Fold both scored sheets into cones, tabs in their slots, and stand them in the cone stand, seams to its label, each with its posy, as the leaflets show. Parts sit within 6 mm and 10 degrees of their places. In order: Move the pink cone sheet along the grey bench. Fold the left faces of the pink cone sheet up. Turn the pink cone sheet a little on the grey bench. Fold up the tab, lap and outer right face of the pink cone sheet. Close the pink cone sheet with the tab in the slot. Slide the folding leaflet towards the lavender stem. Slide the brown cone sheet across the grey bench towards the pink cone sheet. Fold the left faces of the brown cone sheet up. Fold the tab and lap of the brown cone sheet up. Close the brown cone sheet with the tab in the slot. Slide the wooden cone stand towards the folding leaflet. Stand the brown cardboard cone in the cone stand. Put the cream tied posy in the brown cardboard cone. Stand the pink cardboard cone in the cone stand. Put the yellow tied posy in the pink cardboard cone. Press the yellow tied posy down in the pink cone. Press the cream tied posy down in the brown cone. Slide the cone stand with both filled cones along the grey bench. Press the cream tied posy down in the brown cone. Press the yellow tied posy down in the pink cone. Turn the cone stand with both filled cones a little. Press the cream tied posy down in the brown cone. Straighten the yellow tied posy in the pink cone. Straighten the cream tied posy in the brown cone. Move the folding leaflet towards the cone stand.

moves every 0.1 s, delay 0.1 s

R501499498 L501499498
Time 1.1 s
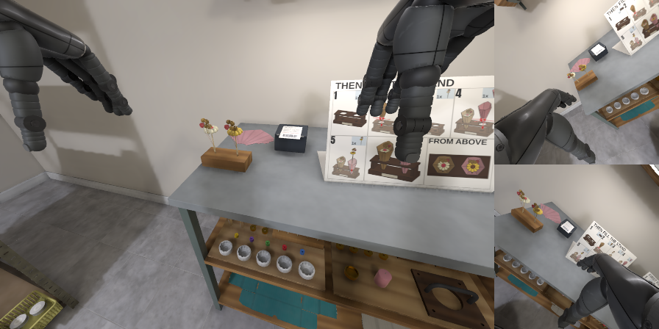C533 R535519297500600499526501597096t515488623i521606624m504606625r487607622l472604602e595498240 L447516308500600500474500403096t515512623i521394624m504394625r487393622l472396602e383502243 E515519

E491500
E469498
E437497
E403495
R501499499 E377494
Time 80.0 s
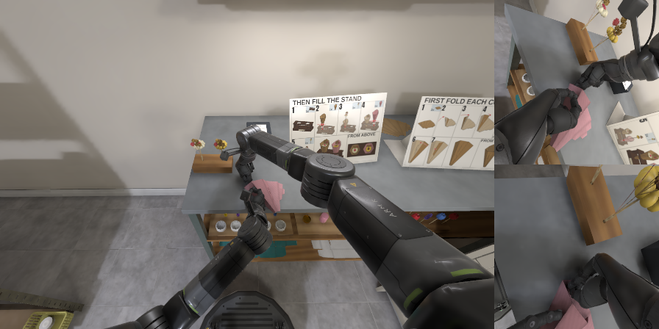C547 R503653367531584456452554569000t513538623i523545624m506547623r490541560l478541555e543578311 L519641346567524570569444454000t533422594i529390621m505460564r490462559l478462554e449632249 E500547

Rt500503499i502506501 L499499499
Ri502506501 L497498497
Ri502506501 L494498494
Ri502506501 L490499491
Ri502506501 L488501488
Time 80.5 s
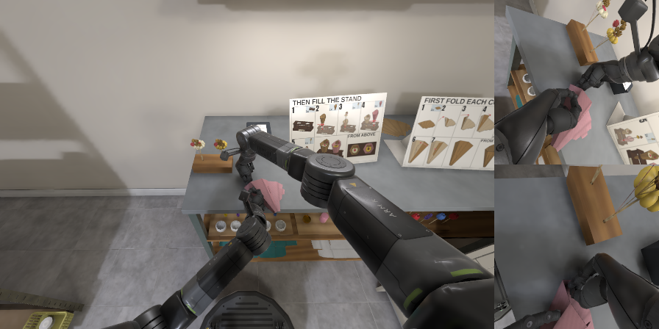C547 R503653367531584456452554569000t513538623i523545624m506547623r490541560l478541555e543578311 L517641344567524570569444454000t533422594i529391622m505460564r490462559l478462554e447632247 E500547

Ri502506501 L487503487i500499500
Ri502506501 L487504487
Ri502506501 L485503486e483501488
R501499498i502506501 L484500485e481500488
R501493498i502506501 L481494482e480500485
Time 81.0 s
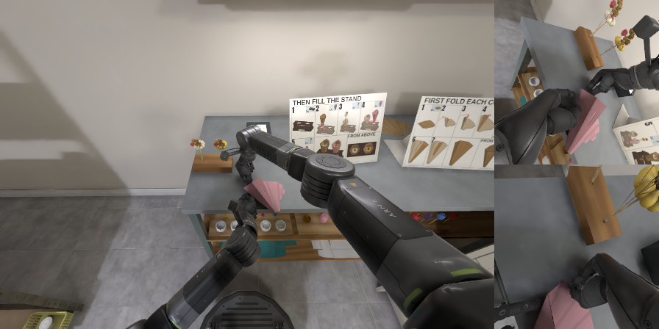C547 R503653367531584456452554569000t513538623i523545624m506548624r490541560l478541555e543578311 L509642338567524570569444454000t533422594i529390622m505460564r490462559l478462554e439633241 E500547

R501485500 L481486481e481499485
R501477504 L481481482
R500474507t500503499i501504500 L483478484
R500473507i501503500 L484478485
R503473509i501503500 L486477487
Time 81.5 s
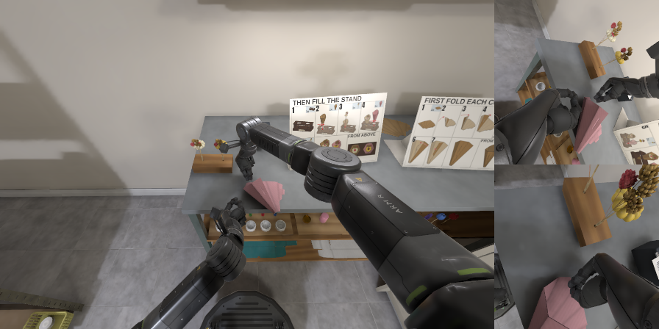C547 R503643369531584456452554569000t513539623i523547625m506549624r490541560l478541555e544573313 L500634329567524570569444454000t533422594i529390622m505460564r490462559l478462554e431632234 E500547

R513474512 L489477490e492499499
R521474515t500503500 L492476493e495499503
R525475515 L493475495e498499504
R521478514i500503500 L495478495e500500503
R512487507t500503499i500503500 L497487496
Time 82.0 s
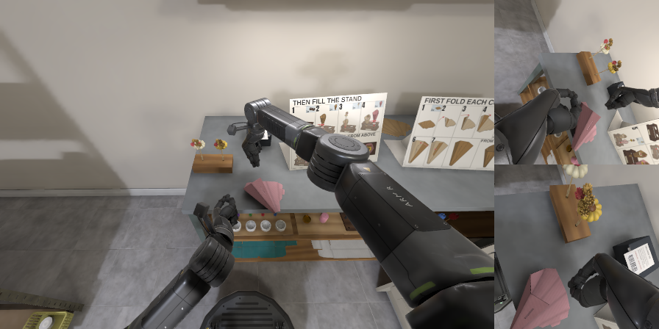C547 R512631376531584455452554569000t513539624i523547624m506549624r490541560l478541555e545566314 L495622326567524570569444454000t533422594i529390622m505460564r490462559l478462554e429632234 E500547

L499495498
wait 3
Rt501503499i501502500
hold
R499499499 L500499499
hold
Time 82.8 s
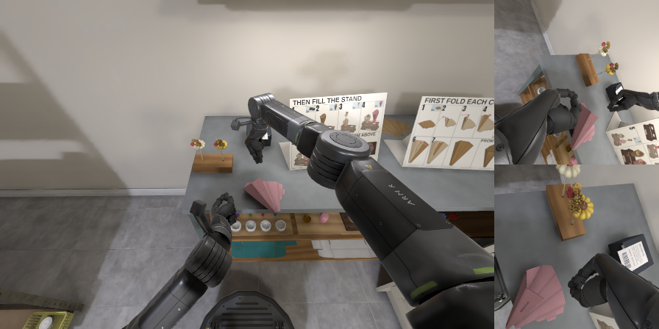C547 R513630377531584455452554569000t513539623i523547624m506549624r490541560l478541555e545565314 L495621326567524570569444454000t533422594i529390622m505460564r490462559l478462554e429632235 E500547

hold
hold
hold
Lt500504505i499501500m500501502
Lt498522520i498502501m500503517l500500501
Lt491555532i496503502m500481548r500500502
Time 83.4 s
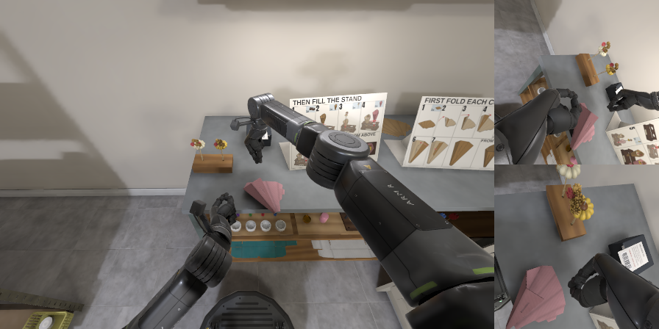C547 R512630377531584455452554569000t514539623i523547624m506549624r490541560l478541555e545565314 L495621326567524570569444454000t533428602i528391622m505462569r490462559l478462554e429632235 E500547

Lt487570525i496503502m500451556r500499505l501500502
Lt485565508m501439539l501499504
Rt501504499 Lt489542497m501456513r500499503
Lm501475501
Lr500499501
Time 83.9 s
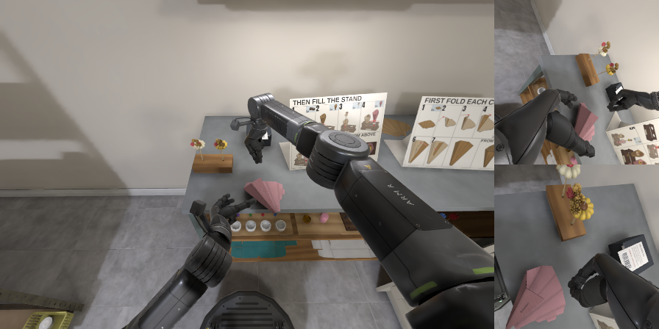C547 R512630377531584455452554569000t514539623i523547624m506549624r490541560l478541555e545565314 L495621326567524570569444454096t515510624i524394624m506399626r490461564l479461558e429632235 E500547

Rt500501500 Lm500494499r500499501l500500501
Rt505506499i502507502m501501501 Lr500499501
Rt527516494i508534505m502518507r500497507l501499502 Lr500500501
Rt543529483i509566496m502554507r499504536l501498519
Rt542540469i503582476m499581491r494544559l493518544
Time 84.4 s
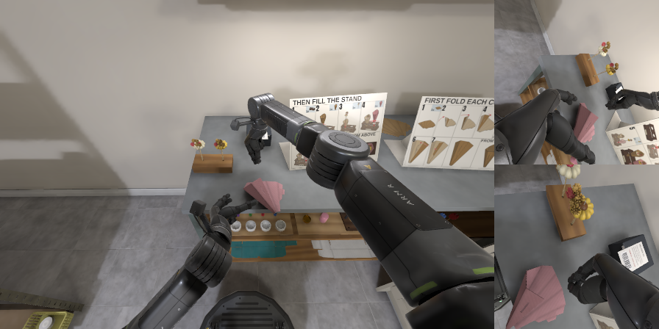C547 R512630377531584455452554569008t540553618i530580629m508572632r491538573l479538560e545565314 L495621326567524570569444454096t515512623i524394624m506393625r491460566l479461559e429632235 E500547

Rt520544460i498560471m497576475r490599533l482562541
Rt500536466i497534474m496545476r492592504l477581510
Rt494520480i497508492r500549485l487553493
Rt496507493i498504496m499505495r502511492l498516491
Rt499498504i500494505m500474515r502492505l501502498
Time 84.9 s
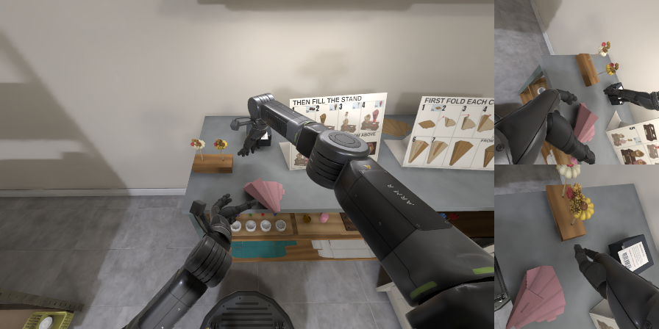C547 R512630377531584455452554569027t558601575i527638603m504648608r482635607l459613594e545565314 L495621326567524570569444454096t515512623i524394624m506393625r491460566l479461559e429632235 E500547

Rt494489514i502484512m500418512r504444514l504476510
Rt485482517i502474517m501397471r507406485l514436499
Rt478482513i501481512m501427443r506419446l517428471
Rt482488508i500487506r504462441l511453454
Rt490497500l506487465
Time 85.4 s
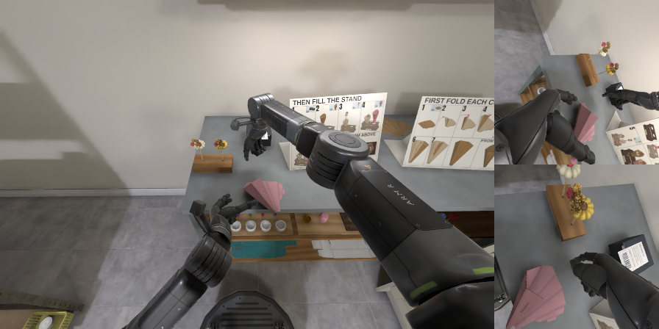C547 R512630377531584455452554569000t536581595i529612621m505540573r490536568l475537571e545565314 L495621326567524570569444454096t515512623i524394624m506393625r491460566l479461559e429632235 E500547

Rt497498499m500500493l503500487
Rt499498499m500501494r500501497l501501495
Rt500497501m500501496l501501496
hold
hold
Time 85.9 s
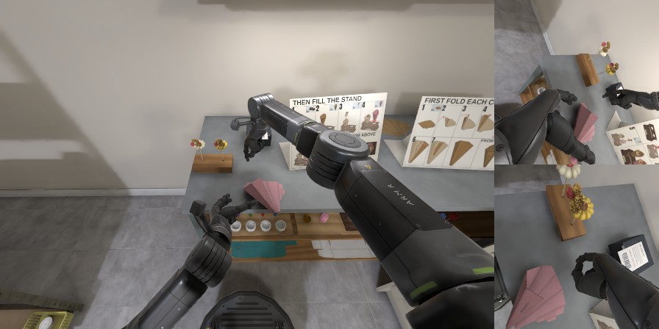C547 R512630377531584455452554569000t533578594i529609621m505540564r490538558l478538555e545565314 L495621326567524570569444454096t515512623i524394624m506393625r491460566l479461559e429632235 E500547

hold
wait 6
R504498495502507500500 L501502507495500495500t500492501i500508501m500504500
R506498490505515501500e546501504 L501505515490500490500t500490501i500510501m500506500
R509498487506519502500 L501506516489499486500t500491501m500506500
R509498487506519502500 L500506511491498485500t500493500i500506500m500506500
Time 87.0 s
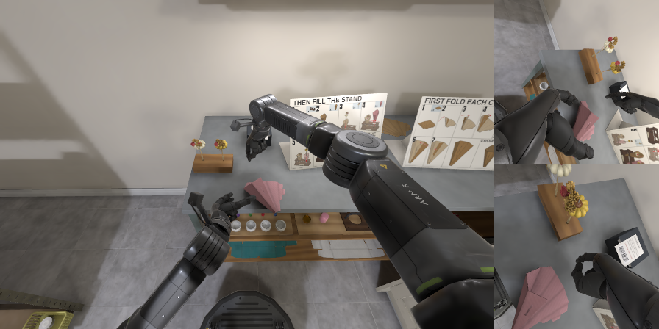C547 R514630374523587456464550579000t533578594i529609621m505540564r490538558l478538555e559566315 L495623330569523568562432460087t515503624i524403625m506399625r491460566l479461559e431632238 E500547

R508498487506519503500 L498505507492497483500t500493500i500507500m500506500e501500499
R507497487506519504500 L497505506493496482500t500494500i500507500m500506500e500500497
R507497487506519504500 L496505506493496482500t500493500i500507500m500506500
R507498488506518505500 L495506506493498482500t500493500i500507500m500505500
R508499487506518506500 L494505506493499482500i500506500m500505500
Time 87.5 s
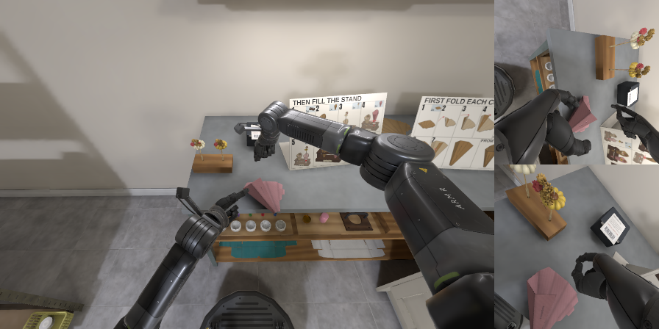C547 R517629368503592461489539592000t533578594i529609621m505540564r490538558l478538555e576567312 L494626334571511570539412474066t515493624i524414625m506408625r491460566l479461559e431632237 E500547

R508498487506518507500 L492505507493501482500t500495500i500506500m500505500
R507497487506517508500 L489504508494504483500t500495500i500506500m500505500e485497501
R507498487505517509500 L485503509495508485500i500505500m500505500e481496504
R508499487505517509500 L482502510496513489500t500496500i500505500m500505500e470492512
R508499487505517510500 L482499510498517494500t500496500i500505500m500505500e460487522
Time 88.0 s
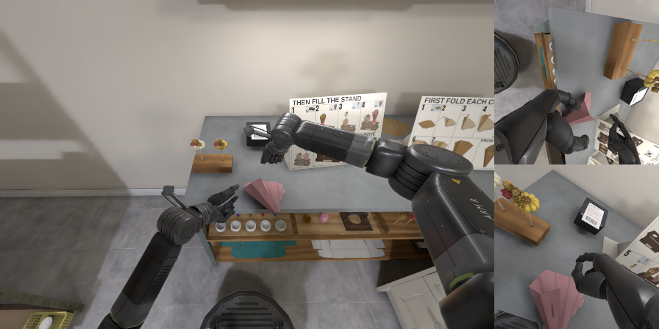C547 R520629363480594474513529595000t533578594i529609621m505540564r490538558l478538555e591570306 L488628339579498561512402482052t515486624i524423625m506416625r491460566l479461559e422631238 E500547

R508500487504516511500 L482497510500519498500t500496500i500504500m500505500e456482527
R508500487504516512500 L483496509501519501500t500497500i500504500m500505500
R508501487504515512500 L485495509501519503500t500496500i500504500m500505500
R508502487503514513500 L487495508501519505500i500504500m500505500
R508503487503514514500 L489495508502519506500t500496500i500504500m500505500
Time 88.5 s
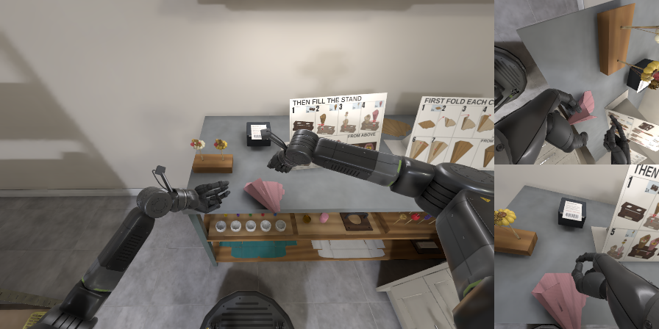C547 R523630357456589490533527590000t533578594i529609621m505540564r490538558l478538555e603575297 L481626343594499533507403478039t515480624i524430625m506424625r491460566l479461559e405622252 E500547

R508504487502514515500e520510480 L491495507502518507500t500497500i500504500m500505500
R507506488501513515500 L493495508502518508500t500496500i500504500m500505500
R506508490501512515500 L495495508503518509500i500504500m500504500
R504511492500512516500 L498495509503517510500t500496500i500504500m500504500
R504512494500512516500 L502495509503516511500t500496500i500504500m500504500
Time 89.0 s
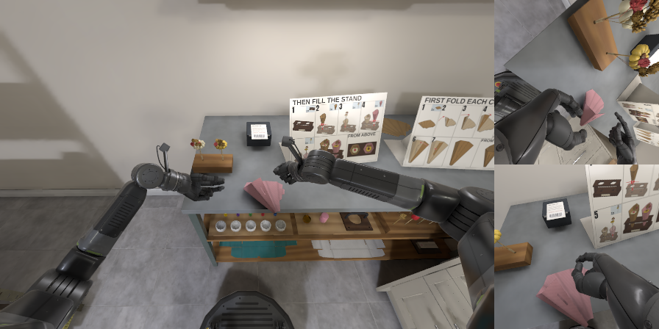C547 R525633353434575504545535582000t533578594i529609621m505540564r490538558l478538555e611581286 L478625346599512502513405471027t515476624i524436625m506431625r491460566l479461559e401614267 E500547

R503513496499511517500 L507496511503515513500t500496500i500504500m500504500
R502513497499511517500 L512497512503514514500t500496500i500504500m500504500
R502514498498510517500 L517498514503512515500t500496500i500504500m500505500
R502513498497509516500 L521499515503511516500t500496500i500504500m500505500
R501508498498506511500 L523500517504510517500t500496500i500504500m500505500
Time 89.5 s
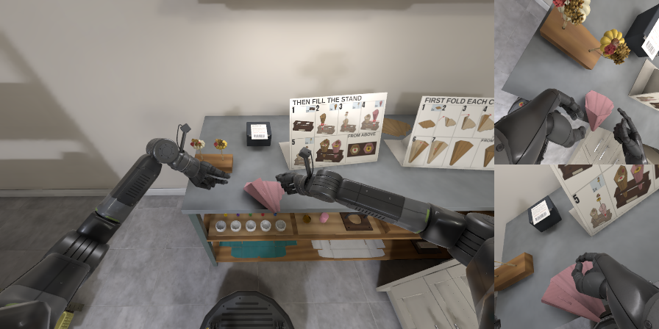C547 R525639352417553516547551572000t533578594i529609621m505540564r490538558l478538555e614589277 L484625352591536481527412462014t515469624i524442625m506438625r491460566l479461559e408606285 E500547

L525502519505510517500t500496500i500505500m500505500
L525503520505509516500t500496500i500505500m500505500
L525505520505509516500t500496500i500505500m500505500
L524506519505510516500t500496500m500505500
L524507519504511517500t500496500m500505500e535473527
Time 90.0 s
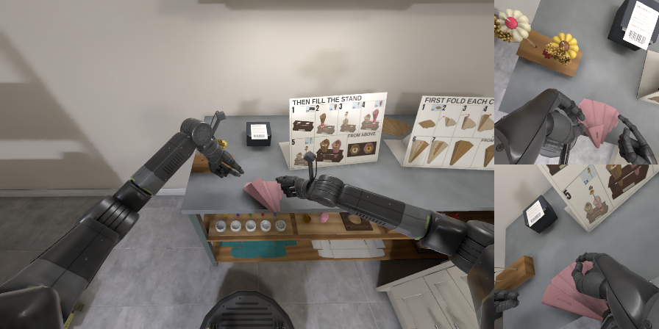C547 R525640352415550518547554570000t533578594i529609621m505540564r490538558l478538555e614590276 L496628362573562470542425449001t515463624i524449626m506446625r491460566l479461559e424596301 E500547

L523509517504511516500t500496500e537472525
L522510516504510516500t500496500
L520513512503511516500
R499499499 L519515508501512516500t501490496i498505498m500505497r499499499l500499499
L516516505499511514500t503475488i496512494m499512493r499500498l501499498
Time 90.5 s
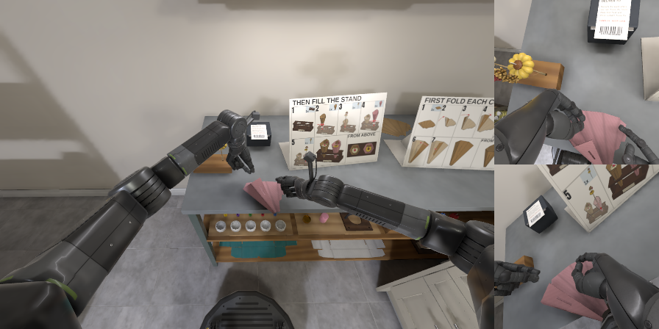C547 R525640352415550518547554571000t533578594i529609621m505540564r490538558l478538555e614590276 L506636369546580461549441436000t515459624i524450625m506450625r490460565l479461559e445584310 E500547

L512515503499510512500t503471485i495515493m499514492r500500497l501499497e542479505
L506509501499506507500t502481492i497510496m499509496r500500497
L501502500500503503500t501491496i498505498m500504498r500500497l501500498
Lt499503501i498500500m500498501r500500497l500500498
Lt499503500i499500500r500500497l500500498
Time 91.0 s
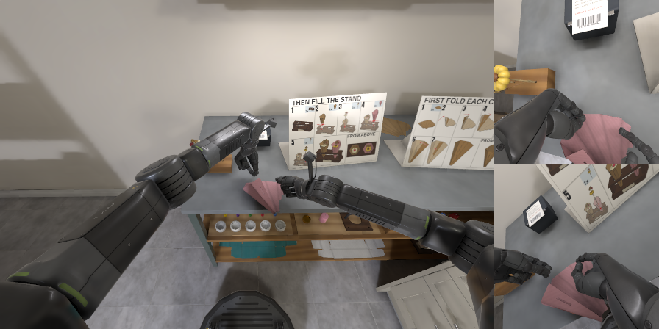C547 R525640352415550518547554571000t533578594i529609621m505540564r490538558l478538555e613590276 L509640370532584456549445432000t516455622i525450625m506452624r490460561l479460555e457579311 E500547

Lt499502500m499498501r500499498l500500498
Lt499502500l500499499
Lr500499500
L498499498l500500501
Lr500499501
hold
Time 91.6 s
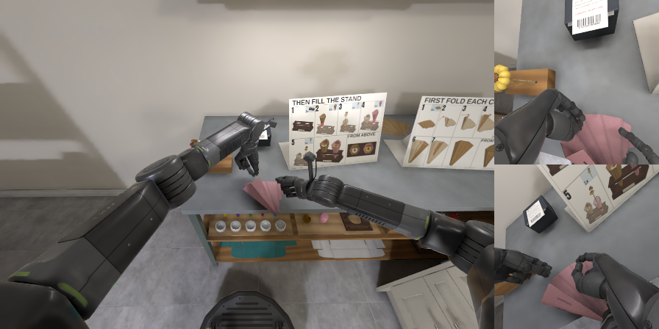C547 R525640352415550518546554571000t533578594i529609621m505540564r490538558l478538555e613590276 L509640370532584456549446432000t515456622i524449626m505451624r490459559l478460554e456579311 E500547

hold
R499504498 L502512493e500503499
R500510497 L504526489e499506497
R500515497 L502528490e502505498
R499516499 L499521496e505502499
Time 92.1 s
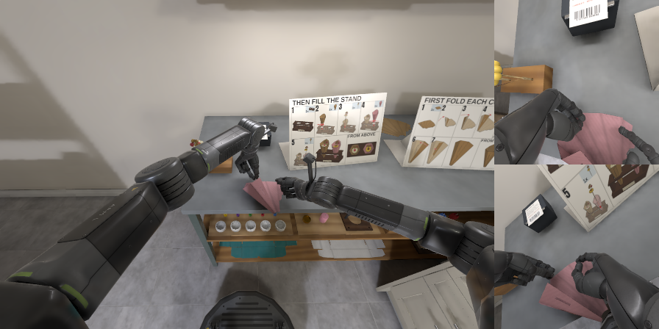C547 R525643351415550518546554571000t533578594i529609621m505540564r490538558l478538555e613592275 L510647367532584456549445432000t515456622i524449626m505451624r490458560l478460555e456581310 E500547

R499514499 L499514499e507500499
R499511498 L499511499500502500500e507499498
R501506491 L502505497500508500500t500501500
R502503483 L504504493500514500500m500498501
R502502478e509498489 L506504490500518500500i501498501
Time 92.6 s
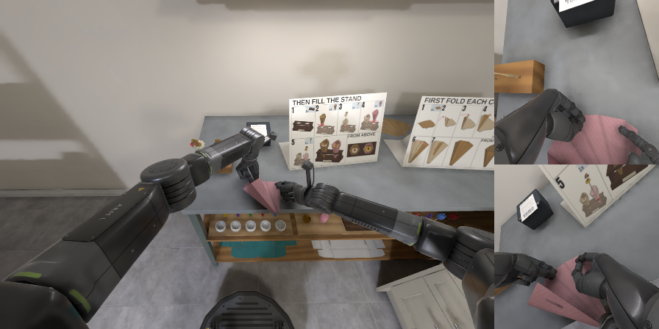C547 R526648350415549518546553571000t533578594i531609621m505540564r490538558l478538555e613594273 L510652367529584454545446429000t515458623i524452625m505452624r490458560l478460555e459580310 E500547

R502501477 L507504488500519500500t500500499
R501501477i496500501 L507504488499519500500t500500499i501497501
R500501476 L507504487499519500500
R499501476i496500500 L507503486499519500500
R498501475i495500500 L506503486500519500500t499500500
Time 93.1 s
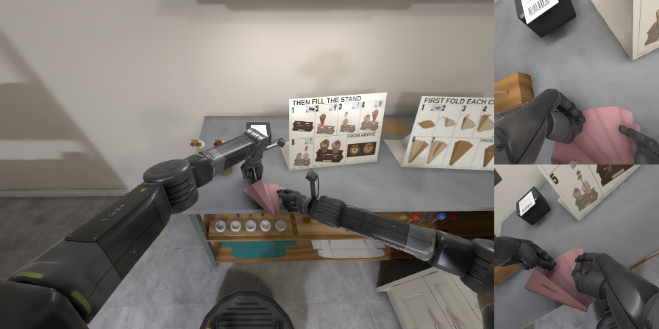C547 R526648339415550519547552571000t533578594i531610621m505540564r490538558l478538555e617594267 L513653363513584448520446418000t514459622i523453624m505452624r490458560l478460555e459581310 E500547

R496501475i495500500 L506503485500519500500t499500500
R496501476i494500500 L505503485499517500500i502496501
R497501484 L503503489499511500500
R499500492 L501502494
R500495497i495499501 L500497498
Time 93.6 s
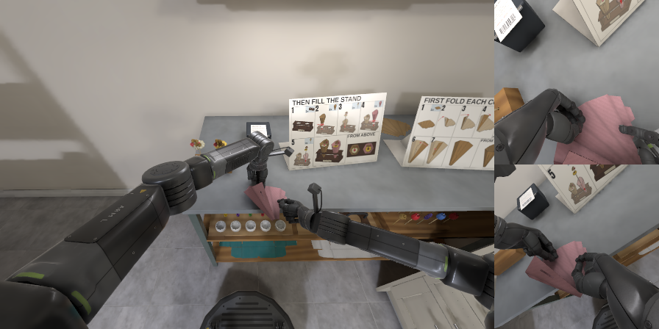C547 R525648330415550519547552571000t533578594i529611621m505540564r490538558l478538555e618595262 L515653358499584446498446416000t514459622i524452624m505452624r490458560l478460555e458582310 E500547

R504489498i495499501 L501490500
R514483492 L505482497t500501500
R526480484i502500500e524470484 L511477491i499500500
R533486474i504500500e527465475 L519476482500501500500t501486494i497508497m499507496r500500501
R533494472 L523479478t499507502i500499501m500498501r500501506l501501505
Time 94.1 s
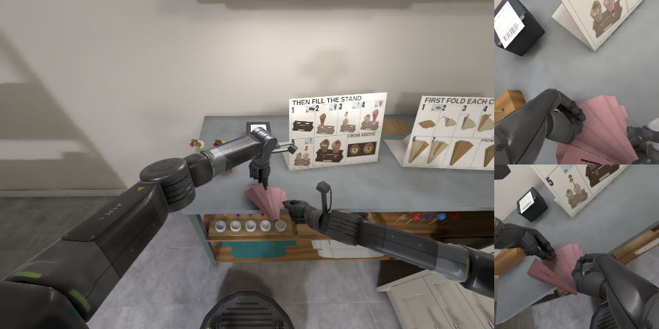C547 R533642325415550518547553571000t533578594i526610622m505540564r490538558l478538555e626585256 L518646355499584446498446416000t515459622i525449625m505450625r490458560l478460555e458579311 E500547

R521499480 L517486483t499506502i500498501
R508499492
Lt500501501m501499500l500500501
hold
Lt501499501i500501500m501501500
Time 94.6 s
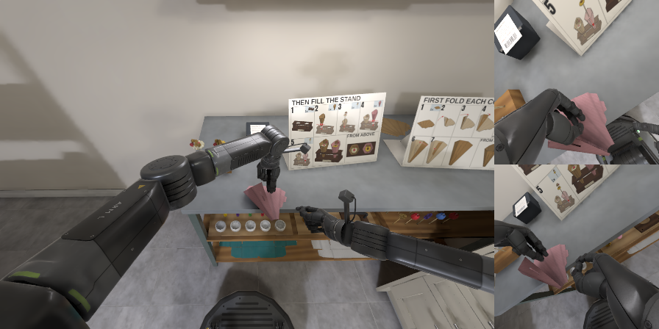C547 R540641319415550518547554571000t533578594i528610622m505540564r490538558l478538555e629580251 L523642351498584446498446416000t514463623i524448626m505448626r490459566l479461560e458578311 E500547

Lt501498501m501501500
L499499499500499500500t501497501
R498501498501500501500 L493501504500493500500t501496500
R497503497501500502500 L487503510500486500500t501492497i498504498m500504498e494499501
R496504497501501502500 L482504513500482500500t503477489i496511494m499512493r500500497l500500498e491499502
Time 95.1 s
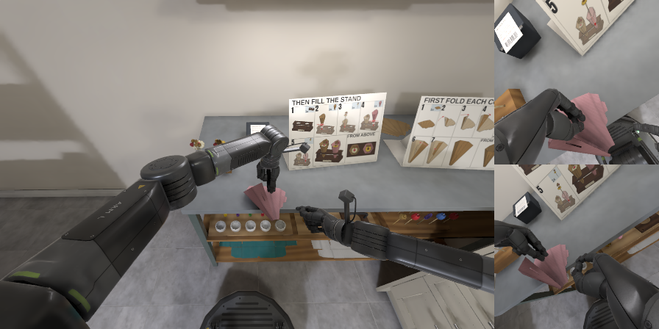C547 R539642319415549518546554571000t533578594i528610622m505540564r490538558l478538555e629581251 L522642352501584445503445416000t515460625i524450626m506449626r490459566l479461560e457578311 E500547

R496504497501501502500 L482503514500481500500t506463478i494519490m498519488
R496503497501501503500 L482504513500481500500t505470484i496515493m498515491r500500497l501499497
R496503497501501503500 L483504512501481500500t503480490i497510495m498510494r500500497l501499497
R496504497501501502500 L483505512501481500500t502489495i499506497m499505497e493498501
R495505496502501503500 L484505511500483500500t501498498i501502499m500501499r500500497l500500498e495495502
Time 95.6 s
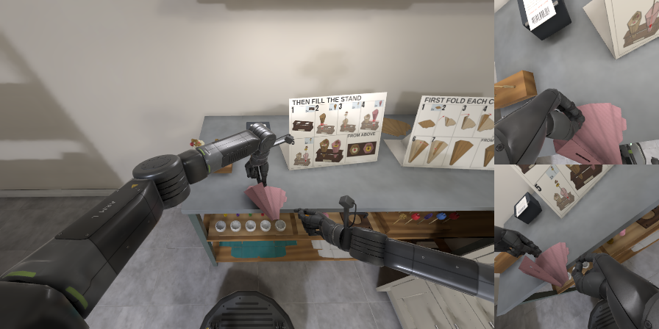C547 R538644318413545521545554571000t533578594i528610622m505540564r490538558l478538555e628583249 L515645359519584449530446421000t515455622i523450625m505452624r490459562l479460556e453578312 E500547

R489509495503501506500 L490508507500489500500t500503500i501500501m500499501r500500497l500500498e499497500
R483514493504502508500e488530483 L496513501l500500498
R479512495504503510500e483536478 L500513497m500499500r499499499l500499499
R481507498504504510500e482535476 L500512497t500499500
R485503500505504510500e482530475 L500509498m500500499r500499501l500500501
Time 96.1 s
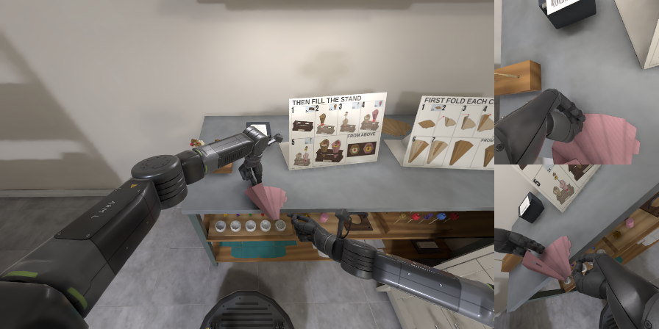C547 R531649316409532526540556573000t533578594i528610622m505540564r490538558l478538555e622597241 L512650362526584452540446426000t515459623i524450626m505450625r490459559l479459553e454580311 E500547

R490503500504503510500e483525475 L499507499m500501500
R492501500503502507500e487517482 Lr500500501
R492500500e490512490 L499503498500501500500i500499500
R489498497e491511492 L500502497500506500500m501500500l500500501
R486499492i501501499e489513488 L501502497500511500500r500500501
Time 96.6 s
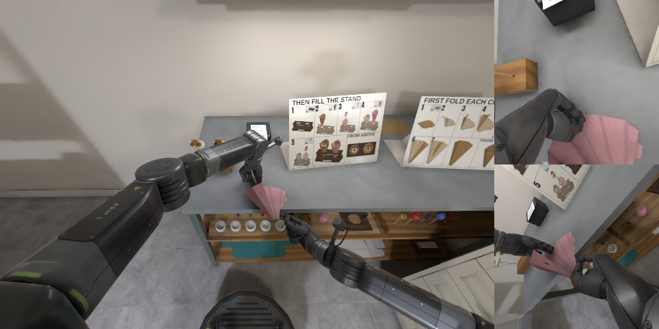C547 R526650317407520530536556574000t533578594i528610622m505540564r490538558l478538555e616606233 L512652362525584452539446425000t514459623i523452625m505451625r490459560l478460554e455580311 E500547

R484499489e487514486 L501502496500514500500
R483499488 L501502495499515500500
R483499489i500499500 L501502494499515500500
R483499490 L501502494500515500500
R482499491 L501502494500515500500
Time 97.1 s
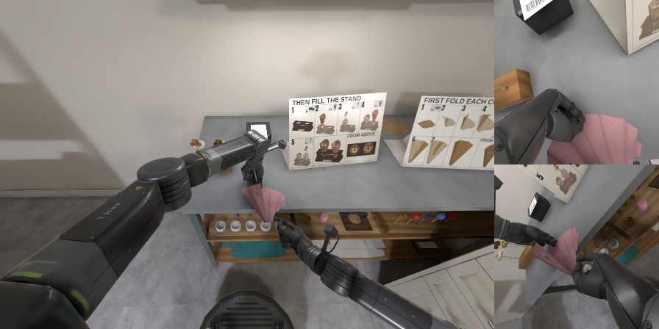C547 R518649312407520530536556574000t533578594i529610621m505540564r490538558l478538555e610612228 L513652361513584447520446418000t514460623i523452625m506451625r490459561l478460555e456580311 E500547

R482499491 L500502494500515500500
R482499492 L501502493499515500500
R483500492 L501502493499514500500
R488500495 L500502494500509500500
R496499497
